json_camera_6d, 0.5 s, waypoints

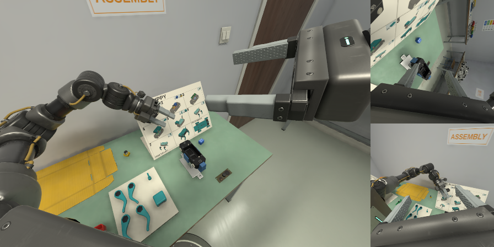R 67 -69 193, -80 -12 59, 47 -73 49, 110. L -76 -13 550, 81 40 43, 58 -44 -68, 67. Base. Camera 607, 0 -73 -68
{"right": {"position": [0.067, -0.069, 0.193], "rotation": [-0.370, -0.668, -0.646, 0.470, -0.734, 0.490], "gripper": 0.110}, "left": {"position": [-0.076, -0.013, 0.550], "rotation": [0.085, -0.806, 0.586, 0.584, -0.436, -0.685], "gripper": 0.067}, "base": [0.000, 0.000, 0.000]}

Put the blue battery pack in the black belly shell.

{"right": {"position": [0.068, -0.069, 0.193], "rotation": [-0.369, -0.668, -0.646, 0.469, -0.734, 0.491], "gripper": 0.110}, "left": {"position": [0.024, -0.012, 0.578], "rotation": [0.393, -0.778, 0.489, 0.656, -0.135, -0.742], "gripper": 0.063}, "base": [0.001, 0.000, 0.000]}
